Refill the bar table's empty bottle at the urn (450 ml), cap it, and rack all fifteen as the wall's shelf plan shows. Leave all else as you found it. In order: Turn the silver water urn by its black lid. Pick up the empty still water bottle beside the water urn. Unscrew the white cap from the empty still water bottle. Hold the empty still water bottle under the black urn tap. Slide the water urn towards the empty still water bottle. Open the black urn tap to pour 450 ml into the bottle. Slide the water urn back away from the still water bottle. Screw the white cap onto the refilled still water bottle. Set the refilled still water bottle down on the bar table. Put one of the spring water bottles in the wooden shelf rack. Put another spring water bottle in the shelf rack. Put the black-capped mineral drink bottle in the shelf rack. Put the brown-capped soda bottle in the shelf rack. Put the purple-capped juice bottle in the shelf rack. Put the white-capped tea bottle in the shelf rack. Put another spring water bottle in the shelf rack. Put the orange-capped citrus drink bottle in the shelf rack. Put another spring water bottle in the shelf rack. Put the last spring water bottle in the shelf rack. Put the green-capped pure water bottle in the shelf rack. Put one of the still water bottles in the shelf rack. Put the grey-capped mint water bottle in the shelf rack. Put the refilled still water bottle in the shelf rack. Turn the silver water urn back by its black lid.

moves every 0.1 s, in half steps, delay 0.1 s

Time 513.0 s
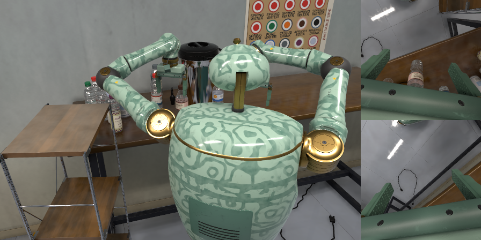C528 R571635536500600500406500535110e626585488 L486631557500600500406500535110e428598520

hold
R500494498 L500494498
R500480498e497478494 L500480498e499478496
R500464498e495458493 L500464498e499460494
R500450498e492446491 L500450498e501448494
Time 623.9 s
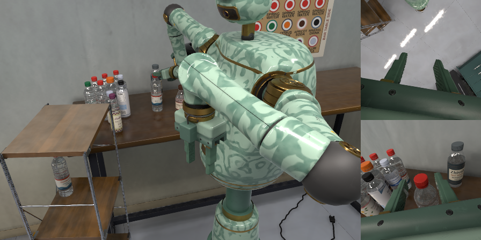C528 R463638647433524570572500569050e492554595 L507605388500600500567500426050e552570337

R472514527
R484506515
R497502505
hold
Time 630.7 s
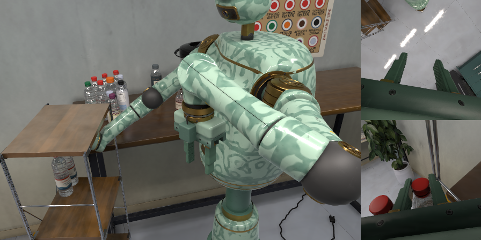C528 R359675531409524535536500593030e468626535 L507605388500600500567499426050e552570337

R500498500500500500514
hold
R504500497
R521496490
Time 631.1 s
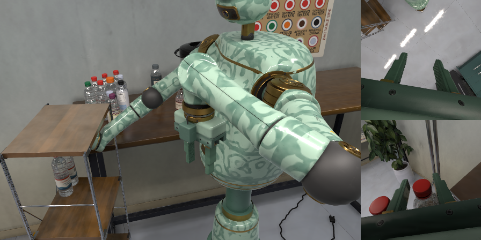C528 R359675530409524535536500593044e468625534 L507605388500600500567500426050e552570337

R546488484
R578490479e537526579
R602496477503500504503e548534569
R616500469e556538558
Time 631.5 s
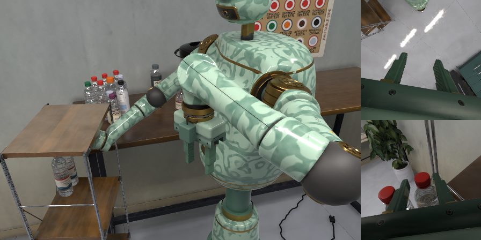C528 R371673527409524535536500593044e475631549 L507605388500600500567500426050e552570337

R619498462503498504500
R614486453500494502500
R608472442499488496500
R605462434499484494500
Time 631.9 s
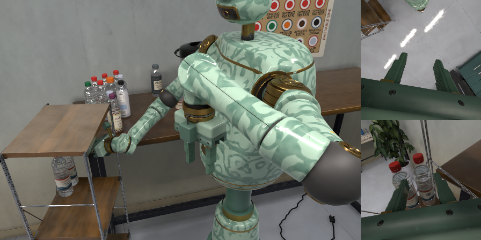C528 R396671518408523532532500595047e487637559 L507605388500600500567500426050e552570337

R602456428497482492504
R600458429497480492500
R596460431499476492500e522506513
R582468442499474494500
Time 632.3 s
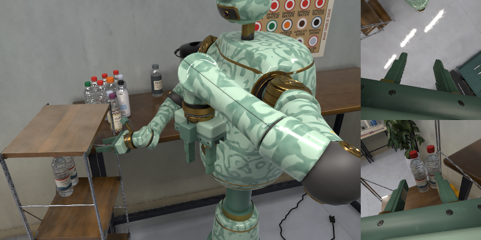C528 R417662504406529518518500598051e494640562 L507605388500600500567500426050e552570337

R562478455499478496500
R536488474500488498500
hold
R504500497500498500500
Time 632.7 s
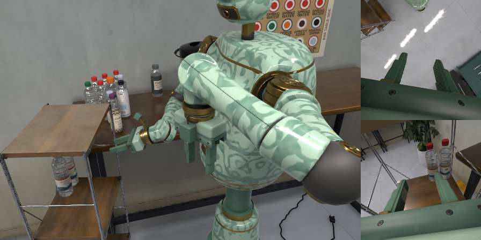C528 R428658496405532506506500600051e495640563 L507605388500600500567500426050e552570337

hold
R500498500
B501500496
B503500488
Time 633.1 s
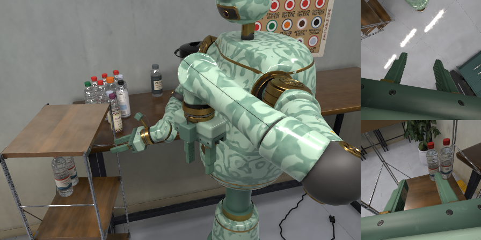C528 R429658496405532505505500600051e495640564 L507605388500600500567500426050e552570337

B505501477
B508501465
B510501455
B512501446
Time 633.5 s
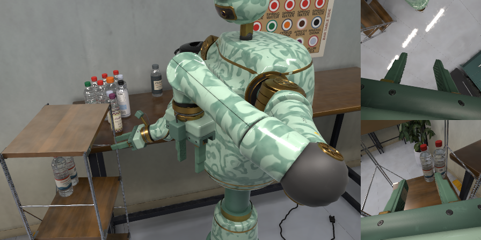C528 R428657503406531511512500599051e499640566 L500605390500600500562500422050e542570336

B514501437
B516501430
B517501425
B518501422
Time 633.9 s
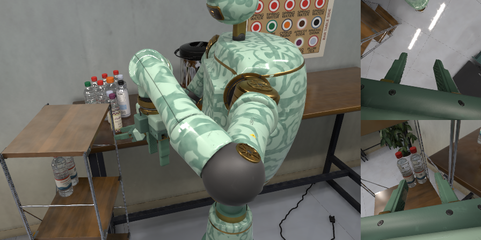C528 R430658525410532530532500595051e515640574 L477605401500600500545500411050e502570340

B518501420
B518501420
B518501421
B517501425
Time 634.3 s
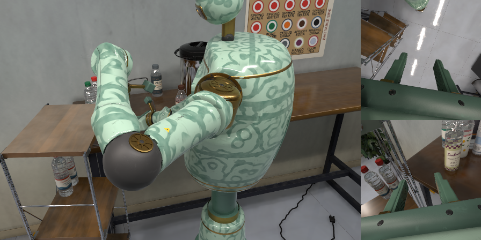C528 R438658550420532551553500585051e532640577 L454605418500600500523500403050e464570353

B516501431
B514501438
B512501445
B510501454
